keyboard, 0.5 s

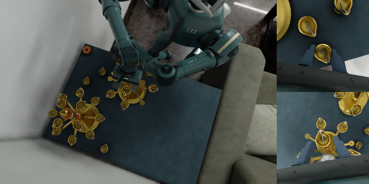R -54 823 187, -10 94 -32, -96 0 27, 54. L -118 1092 411, -25 94 -23, -68 0 73, 39. Base. Camera 1120, 0 98 20, 100 0 0

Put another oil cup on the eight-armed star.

R> d11 r57 w99 k8 e5 j2 L> x10
